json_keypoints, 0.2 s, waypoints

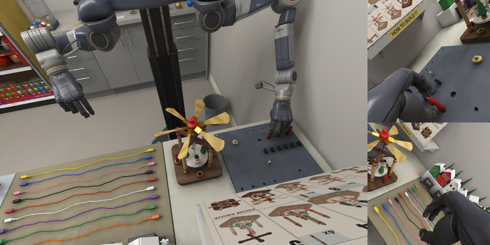R 334 -302 299, 0 0 -100, 94 35 0, 22, tips 15 28 124, 23 65 126, 6 66 125, -10 40 66, -21 39 60. L 423 402 53, 23 -11 -97, -86 44 -26, 21, tips 15 -29 124, 23 -65 125, 6 -65 125, -10 -41 66, -21 -39 60. Base. Camera 834 -16 708, -65 5 -76, 19 98 -9
{"right": {"points": [333.6, -302.4, 419.4, 313.9, -309.3, 299.3, 353.4, -294.6, 299.4], "thumb": [15.1, 28.3, 124.2], "index": [23.4, 65.1, 125.7], "middle": [6.2, 65.7, 125.1], "ring": [-9.6, 39.9, 66.2], "little": [-20.9, 39.2, 59.9]}, "left": {"points": [395.3, 416.0, 169.2, 405.0, 411.3, 47.9, 440.6, 393.2, 58.5], "thumb": [14.5, -28.9, 124.1], "index": [23.3, -65.2, 125.3], "middle": [6.0, -65.3, 125.3], "ring": [-9.7, -40.6, 66.4], "little": [-21.5, -39.4, 59.6]}, "base": [0.0, 0.0, 0.000]}

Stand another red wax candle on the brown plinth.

{"right": {"points": [333.5, -302.4, 418.8, 314.2, -308.9, 298.8, 353.3, -294.4, 298.9], "thumb": [14.4, 29.1, 124.2], "middle": [5.8, 65.4, 125.2], "little": [-21.6, 39.0, 59.2]}, "left": {"points": [395.0, 417.1, 156.4, 404.7, 411.7, 35.1, 440.5, 394.0, 45.8], "thumb": [14.3, -28.7, 124.2], "middle": [6.0, -64.7, 125.3], "ring": [-9.7, -40.5, 64.9], "little": [-20.9, -39.4, 59.1]}, "base": [0.1, 0.0, 0.000]}
